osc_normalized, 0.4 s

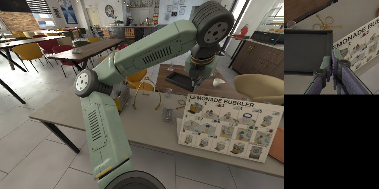R 550 -306 355, 29 -41 -86, -82 -57 0, 2. Base. Camera 241 -14 578, 77 -13 -62, -16 -99 0

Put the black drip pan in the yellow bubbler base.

[-0.015, 0.582, -0.114, -0.031, -0.035, 0.212, 1.00, -0.002, 0.000, 0.000]
